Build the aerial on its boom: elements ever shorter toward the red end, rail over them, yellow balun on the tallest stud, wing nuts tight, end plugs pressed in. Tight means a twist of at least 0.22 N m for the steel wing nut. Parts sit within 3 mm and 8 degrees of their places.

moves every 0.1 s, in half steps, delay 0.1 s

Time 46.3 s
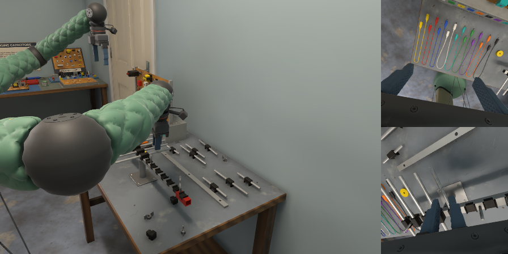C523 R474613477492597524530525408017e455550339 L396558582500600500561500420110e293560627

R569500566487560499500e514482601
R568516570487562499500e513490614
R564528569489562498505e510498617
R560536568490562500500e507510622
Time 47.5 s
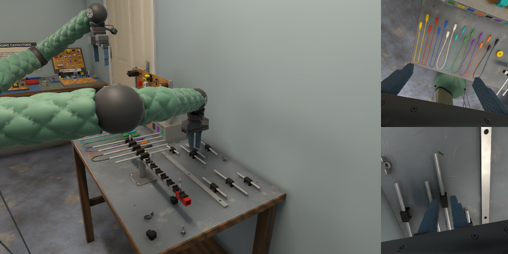C523 R509636515500600500418500442022e457553400 L397559582500600500561500420110e294559627

hold
hold
hold
R500514498500502500500
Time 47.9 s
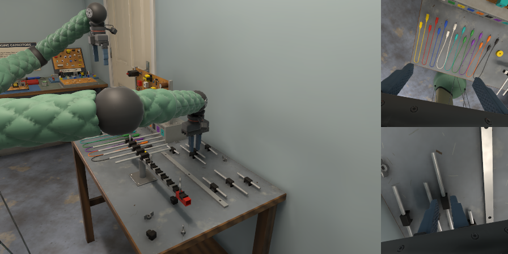C523 R509637515500600500416500445022e457555402 L396558582500600500561500420110e293559627

R501530498
R501530498
R500518498
R498508499
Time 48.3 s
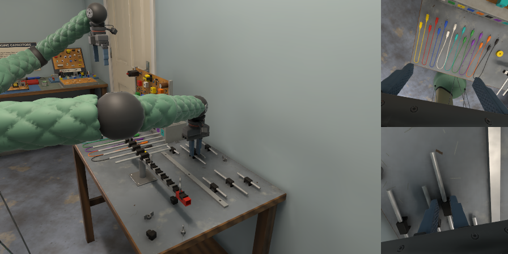C523 R509644515500600500416500446022e457559403 L397559582500600500561500420110e294559627

R495500497500500500477
hold
hold
R500496498
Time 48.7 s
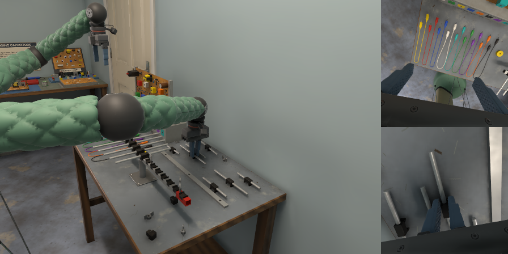C523 R509644515500600500416500446015e457559403 L396559582500600500561500420110e294559627

R500492498500498500500
R497466497500490500500
R495434495502480500500e496472507
R488406484502462500500e498456492
R478392470500446500500e500456475
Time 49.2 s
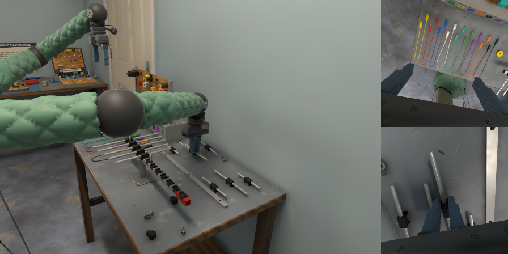C523 R509637515500600500421500439015e457554401 L397559582500600500561500420110e294559627

R466394453500438500500
R453410435500438500500
R444428423498438500500
R436444413499436502500
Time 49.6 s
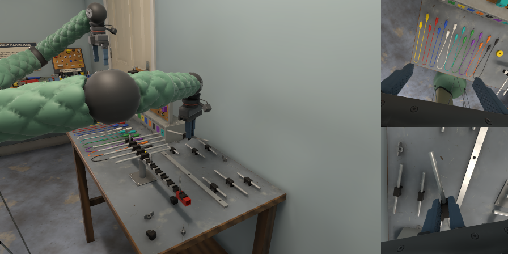C523 R502616506501600501454501411015e457542387 L396558582500600500561500420110e294559627

R430464408499436502500
R427478402499436502500
R427492402500438502500e496502408
R427506402500436502500e493510405
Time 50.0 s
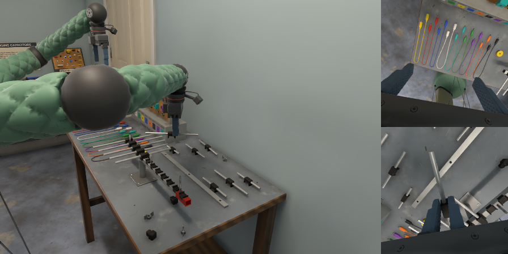C523 R487607487501600500500500400015e457537364 L396558582500600500561500420110e294560627

R433522411498442500500e494520423
R445536425498448500500e496530439
R464538451499460502500e499530463
R479534474499474502500
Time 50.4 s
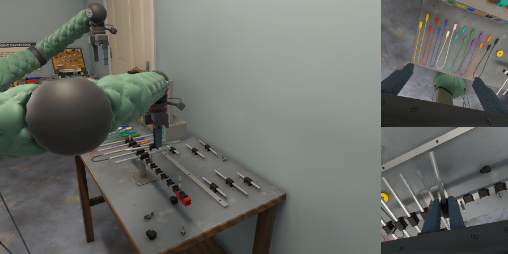C523 R473611468501600500544500410015e454539344 L396558582500600500561500420110e293560627

R491518488500488500500
R495504495500496500500
hold
hold
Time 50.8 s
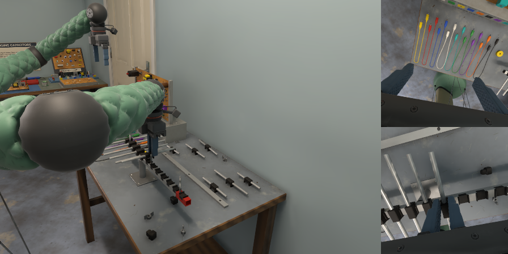C523 R470616465500600500554500416015e454541341 L397559582500600500561500420110e293560627

R499510496
R499522496
R500522498
R498512499
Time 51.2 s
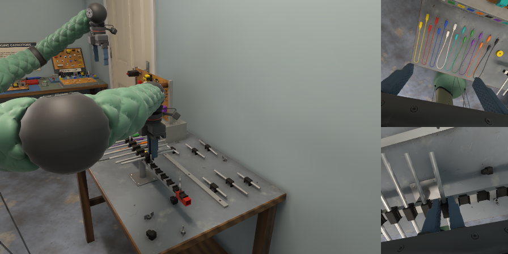C523 R470619465500600500554500416015e454543341 L396559582500600500561500420110e293559627

R498506499
R498500499502500500510
R500498498500500500508
hold
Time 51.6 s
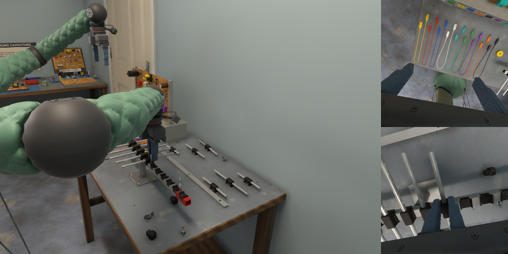C523 R470621465500600500554500416023e455544341 L396559582500600500561500420110e293559627

hold
R498492499
R497470497
R497446497
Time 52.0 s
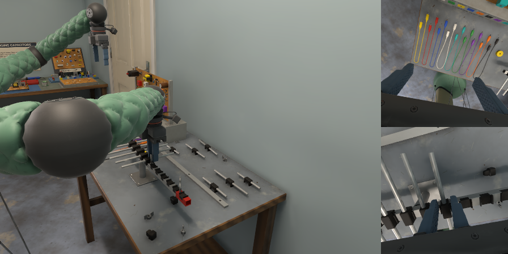C523 R470621465500600500554500416023e455544341 L397559582500600500561500420110e293559627

R499440496e496472507
R506448492500500500503
R531472476
R555494456500500500512
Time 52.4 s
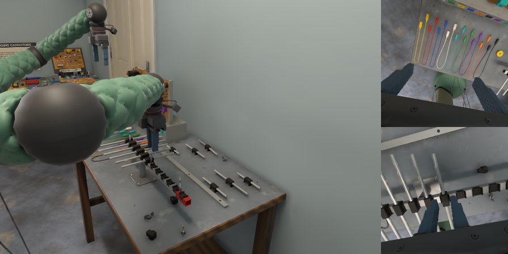C523 R471610464500600500554500416023e453538340 L396559582500600500561500420110e293560627

R571524437500500502500
R573544429497500505508
R562566432491500513500e506544492
R544580442488502517500e510546508
